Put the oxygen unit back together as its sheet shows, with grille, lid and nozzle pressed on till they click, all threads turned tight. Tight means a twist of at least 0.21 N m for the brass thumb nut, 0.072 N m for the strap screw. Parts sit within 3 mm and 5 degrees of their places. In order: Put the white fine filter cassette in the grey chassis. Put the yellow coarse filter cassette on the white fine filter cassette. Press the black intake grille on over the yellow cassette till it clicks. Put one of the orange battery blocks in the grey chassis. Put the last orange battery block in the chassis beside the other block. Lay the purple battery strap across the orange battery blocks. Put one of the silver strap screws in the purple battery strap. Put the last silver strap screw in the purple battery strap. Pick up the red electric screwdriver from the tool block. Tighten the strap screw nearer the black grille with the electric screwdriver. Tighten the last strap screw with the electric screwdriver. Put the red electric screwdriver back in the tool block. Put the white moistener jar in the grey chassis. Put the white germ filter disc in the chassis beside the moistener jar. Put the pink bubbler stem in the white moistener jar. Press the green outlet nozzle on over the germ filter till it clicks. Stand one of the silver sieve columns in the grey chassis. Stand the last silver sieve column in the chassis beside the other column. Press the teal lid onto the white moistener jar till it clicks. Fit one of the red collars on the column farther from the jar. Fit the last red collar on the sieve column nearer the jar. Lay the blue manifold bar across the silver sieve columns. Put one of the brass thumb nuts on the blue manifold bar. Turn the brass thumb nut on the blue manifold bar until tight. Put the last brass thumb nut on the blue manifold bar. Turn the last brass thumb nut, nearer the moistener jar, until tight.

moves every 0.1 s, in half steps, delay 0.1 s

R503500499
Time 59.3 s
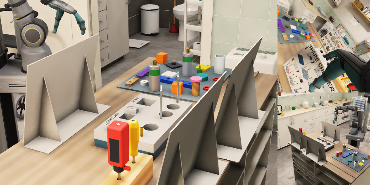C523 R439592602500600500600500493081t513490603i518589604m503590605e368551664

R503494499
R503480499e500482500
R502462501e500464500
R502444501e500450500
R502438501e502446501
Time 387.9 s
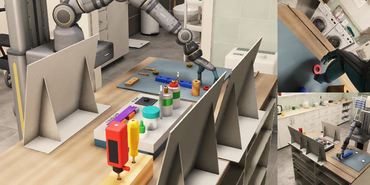C523 R569663659500600501590500457042t512512604i520566605m506566605e481571681

hold
hold
R498514499
R500526500498500499500t500503500i500497500m500497500
R500526500t500506500i500495500m500495500
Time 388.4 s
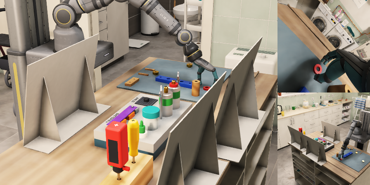C523 R568665659500600501590500457042t512512604i520566605m506566605e482571682

Ri500495500m500495500
Rt500505500i500495500m500495500
Rt500504500i500495500m500495500
R499500497t500504500i500495500m500495500
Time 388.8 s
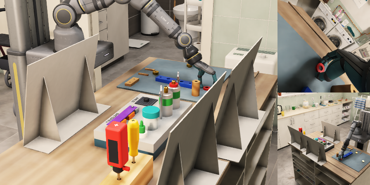C523 R569667659500600500590500457030t513518604i520560605m506560605e483573683

Rt500504500i500495500m500495500
Rt500499500i500495500m499500500
Rt500506499i500498499m500497499
Rt501513497i499496499m500495498
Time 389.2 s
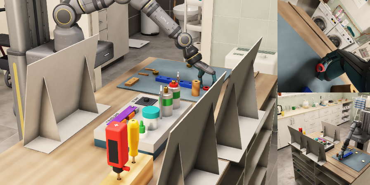C523 R569667659500600500590500457026t513518605i520556606m505557606e483573683

Rt502519495i499494498m500492497
Rt502517495i499493498
Rt501517496i499491498m499491497
hold
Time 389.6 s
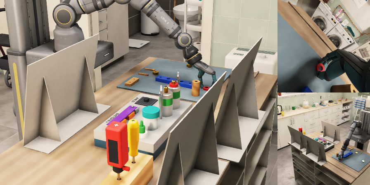C523 R569667659500600500590500457023t513521604i520556605m506557605e483573683

hold
hold
R499474497
R497448490
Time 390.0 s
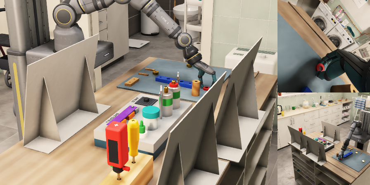C523 R569667659500600500590500457023t513521605i520556606m505557605e483573683

R491418469500496500500
R483404444
R475398420500494500500
R468400406
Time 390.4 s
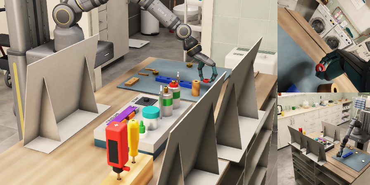C523 R567655653500600500591500458023t513521605i520556606m505557605e479566679

R462406398
R457410394502502501500
R454416390502506501500
R451422389500510500500e446474445
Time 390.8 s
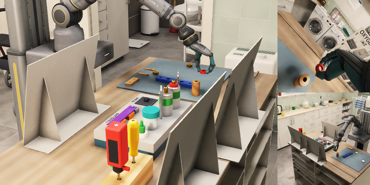C523 R561640637500600500591500459023t513521605i520556606m505557605e470558668

R448428386500512500500
R444432384500514500500
R440438383500518500500
R436444383500522500500
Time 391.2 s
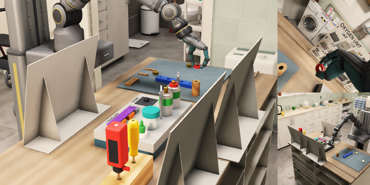C523 R553628618500600500588500452023t513521605i520556606m505557605e462554659

R432450382500524500500
R429458383500528500500
R427466382500532500500
R423474383500536500500
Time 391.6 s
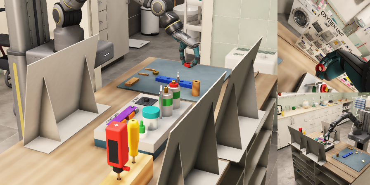C523 R542620599500600500580500441023t512521605i520556606m505557605e456553654

R420486384500538500500
R419500387500540500500
R428522404499538502500
R443538425499532502500
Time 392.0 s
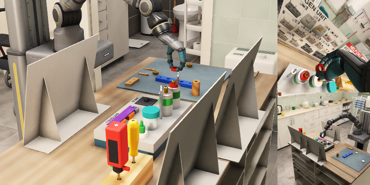C523 R529618580500600500566500425023t512521605i520556606m505557605e453554651

R464542454
R481540476498512499500
R492530493
R497520497
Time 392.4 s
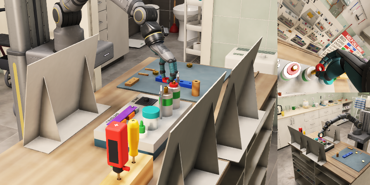C523 R523625573500600500557500418023t512521605i520556606m505557605e454558648

R500512500500500500500
hold
hold
hold
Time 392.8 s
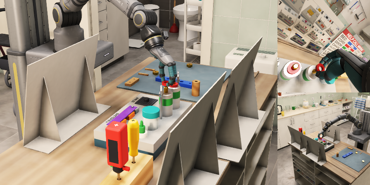C523 R523627573500600500556500417023t512521605i520556606m505557605e454558648

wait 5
R497504501
R497510503503500499500
R497512503
R497512501
R499512502
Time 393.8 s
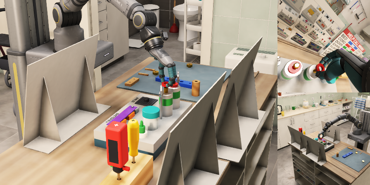C523 R523628573501600501556500417023t512521605i520556606m505557605e454558647

R500512500
hold
R500504500
hold
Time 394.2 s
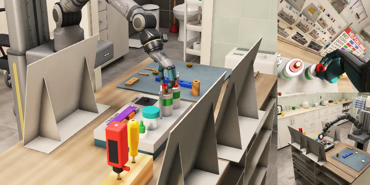C523 R523630573501600501556500417023t512521605i520556606m505557605e454559647

hold
R500514500
R500526500
R500526500
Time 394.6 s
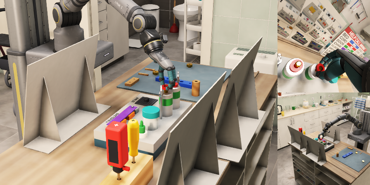C523 R523631573501600501556500417023t512521605i520556606m505557605e454559647

hold
hold
hold
hold
Rt501509498i499496499m500496499
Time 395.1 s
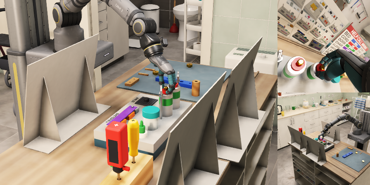C523 R523634573501600501556500417023t512521605i520556606m505557605e455560647

Rt501500500i500499500m500499500
Rt500499500i500501500m500501500
Rt500499500i500502500m500502500
Rt500499500i500503500m500503500
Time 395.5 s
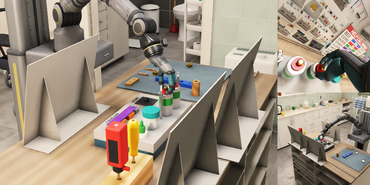C523 R523634573501600501556500417026t513519605i520557606m505558606e455560647

Rt500498500i500503500m500503500
Rt500495500i500505500m500505500
Rt500497500m500503500
hold
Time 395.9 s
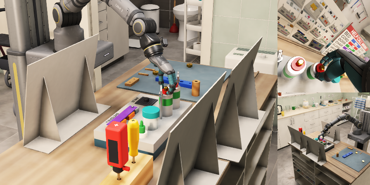C523 R523634573501600501556500417034t513516605i520561606m505562606e455560647

hold
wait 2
R497486503t500496500i500504500m500504500
R495464509500498500500t500494500i500506500m500507500
R485440528500494500500
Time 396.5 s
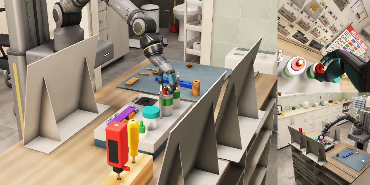C523 R522633573501600501556500417039t513514605i520565606m505565606e455560647

R471424559500488500500
R457422589500480500500
R449426609500474500500
R450436620502468501500
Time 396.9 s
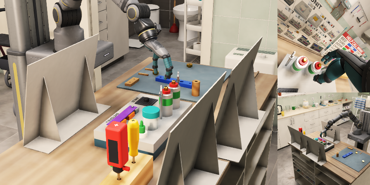C523 R518622583501600500562500422047t513509605i520569606m505570606e449550652

R452444630502464501500
R455454633501458503500
R460464637501454503500
R468476633501450503500
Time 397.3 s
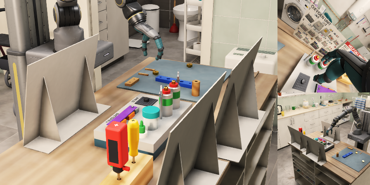C523 R510612604501600500577499436048t513509605i520569606m505570606e436537665

R476486630501448503500
R485496623502448501500
R492504615502448501500
R498510606502448501500
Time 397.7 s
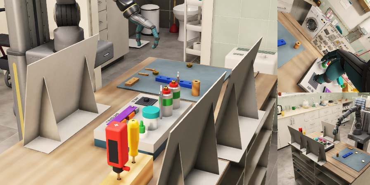C523 R506610625500600500592500460048t513509605i520569606m505570606e429532679

R504516600502448501500
R511524594502448501500
R515530589502448501500
R520534583501448498500
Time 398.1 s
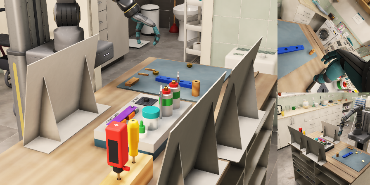C523 R507613641499600500599501488048t513509605i520569606m505570606e428531687

R524540578501448498500
R528544573501448498500
R532550568500448500500
R536554563502448501500e523520419
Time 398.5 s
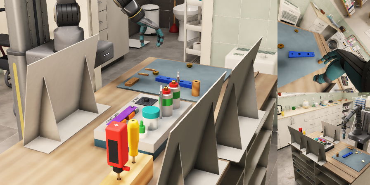C523 R510620654500600500599500517048t513509605i520569606m505570606e429531683

R540558558500450500500e530528406
R544562553500450500500
R546566552501450498500
R550572547501448498500
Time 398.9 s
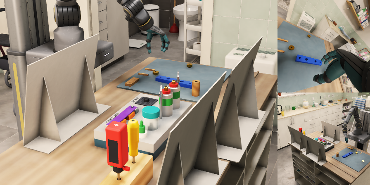C523 R517629664499600500589501545048t513509605i520569606m505570606e434535669

R554576544500448500500
R558582539500448500500
R561590536500450500500
R559592529500452500500
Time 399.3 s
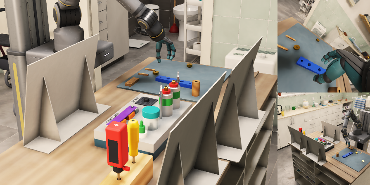C523 R526642671499600500573500569048t513509605i520569606m505570606e446545656

R557592524500458500500
R545580517498468499500
R530564511499478497500
R515544506
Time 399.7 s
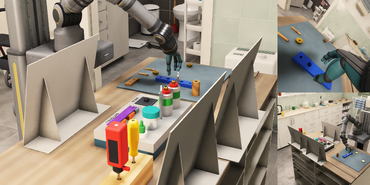C523 R535656675499600500555501584048t513509605i520569606m505570606e460560651

R506530500
hold
R501508498500500500500
hold
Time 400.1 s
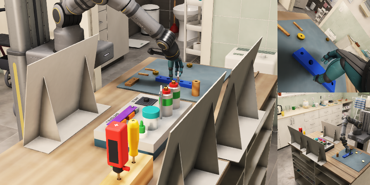C523 R536661675500600500552500585048t513509605i520569606m505570606e463566650

hold
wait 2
R500510500
R501522503
R501530503
